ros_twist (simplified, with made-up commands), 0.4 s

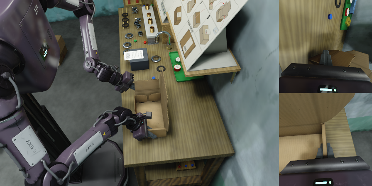R 451 -95 34, 58 -4 -81, -3 -100 3, 9. L 409 158 70, 76 -2 -65, 65 0 76, 0. Base. Camera 416 -567 916, -1 64 -77, 99 -8 -8

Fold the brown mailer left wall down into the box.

right_twist: {linear: {x: -0.003, y: 0.000, z: -0.034}, angular: {x: 0.00, y: 0.00, z: 0.00}}
right_gripper: {position: 0.006}
left_twist: {linear: {x: 0.008, y: -0.056, z: 0.003}, angular: {x: -0.22, y: -0.03, z: 0.18}}
left_gripper: {position: 0.040}
cmd_vel: {linear: {x: 0.000, y: 0.000}, angular: {z: 0.000}}
